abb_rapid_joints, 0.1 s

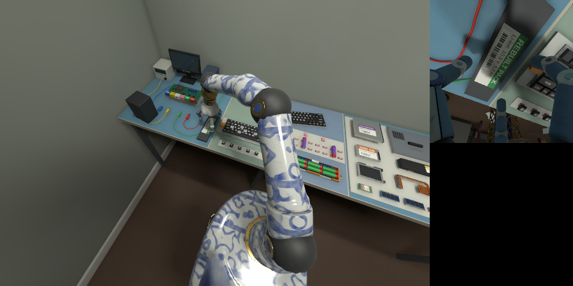R joints -26 54 29 68 -25 64 146, 495 390 46, -1 0 -100, -1 -100 0, 96, tips 0 -56 147, 49 28 147, -49 28 147. Torso joints 485. Camera 5 176 691, 49 19 -85, 36 -93 0
MoveAbsJ [-26.4,54.4,28.7,68.0,-25.2,63.9,146.3], vmax, fine, tool0;
g_MoveTo 96.3;
Set_thumb [0.0,-56.1,146.7];
Set_index [48.8,28.0,146.8];
Set_middle [-48.7,28.0,147.0];
Set_torso [484.6];

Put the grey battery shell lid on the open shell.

MoveAbsJ [-26.2,54.2,28.6,68.6,-25.3,63.2,146.2], vmax, fine, tool0;
g_MoveTo 96.6;
Set_thumb [0.0,-55.9,146.7];
Set_index [49.1,28.1,146.8];
Set_middle [-49.0,28.1,147.0];
